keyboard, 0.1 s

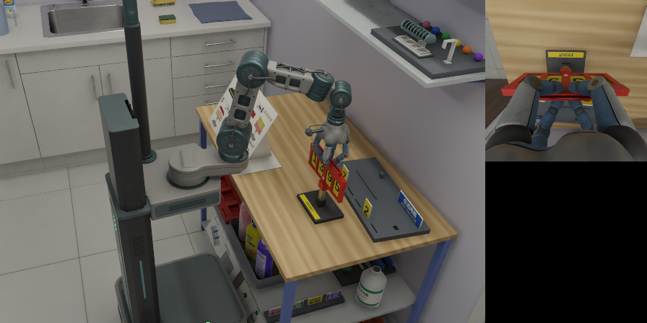R 343 1045 1398, 0 100 1, 41 -1 91, 19, tips 0 -19 155, 19 0 157, 0 19 156, -19 0 156. Base. Camera 2093, 2 61 79, 100 -4 0

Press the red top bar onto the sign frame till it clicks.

> r5 x14
